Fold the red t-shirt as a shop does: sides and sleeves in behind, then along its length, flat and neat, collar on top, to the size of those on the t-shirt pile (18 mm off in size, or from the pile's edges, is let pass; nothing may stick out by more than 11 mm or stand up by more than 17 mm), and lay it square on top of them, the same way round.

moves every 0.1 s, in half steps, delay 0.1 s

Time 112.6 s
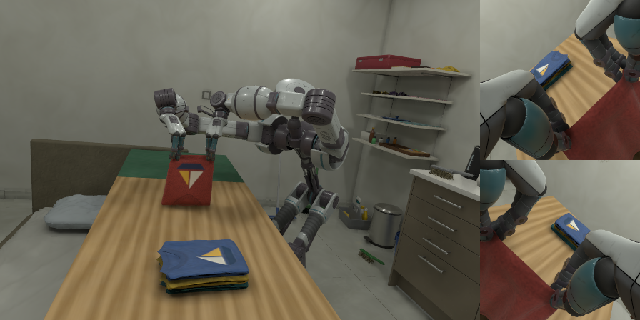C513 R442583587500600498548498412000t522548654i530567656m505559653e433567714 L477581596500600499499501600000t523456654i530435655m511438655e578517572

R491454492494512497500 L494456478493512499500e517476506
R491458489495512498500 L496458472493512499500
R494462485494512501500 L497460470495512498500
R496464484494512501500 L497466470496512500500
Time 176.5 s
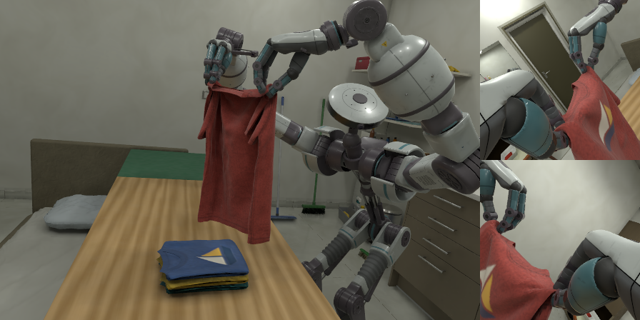C513 R481504500489587451482450415000t521550654i525570655m507555652e497524650 L518504458464593511589537474000t520451653i527430654m505433655e645536452

B492464511
B491463512
B491462512
B491461512
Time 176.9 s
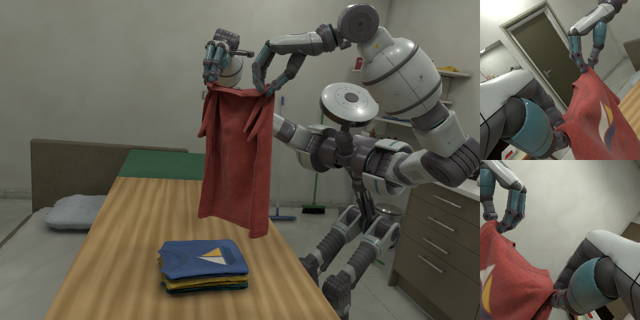C513 R479504508491587451484450415000t521550654i525570655m507555652e491524658 L518504468464593509590537477000t520451653i527430654m505433655e645536466

B491460512
B490459512
B490458513
B490457513
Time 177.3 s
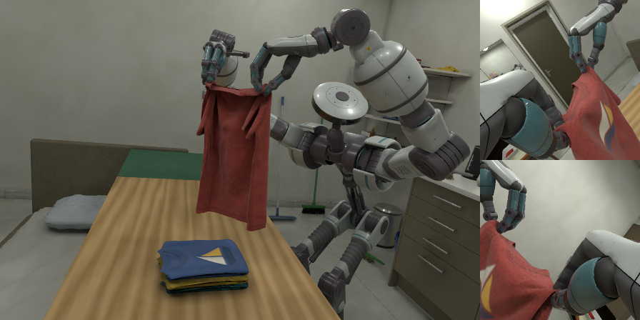C513 R477504518492587451487450414000t521550654i525570655m507555652e483524668 L517504478463593508591537480000t520451653i527430654m505433655e643536481

B490457513
B490458513
B490458513
B490458513
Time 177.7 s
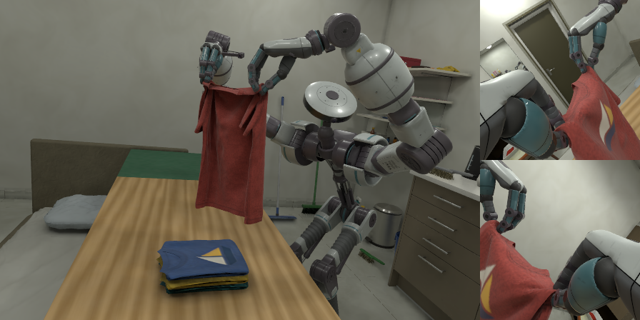C513 R474504528494587450490450414000t521550654i525570655m507555652e475524678 L515504490463593507591537483000t520451653i527430654m505433655e642536497

B490459513
B490460512
B491461512
B491462512
